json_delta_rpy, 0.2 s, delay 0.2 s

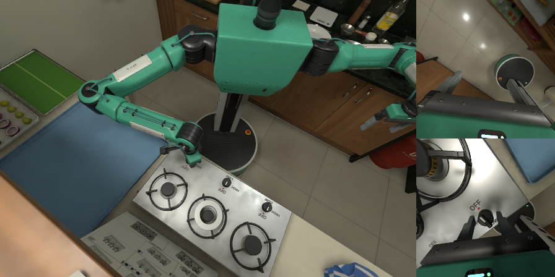R 443 -228 87, 0 -1 -100, -87 -49 1, 50. L 312 504 245, 0 0 -100, 0 -100 0, 110. Base. Camera 726 -186 833, -46 4 -89, -6 100 7

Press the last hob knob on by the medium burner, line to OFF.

{"right": {"position": {"x": -0.7, "y": -0.4, "z": 8.9}}}
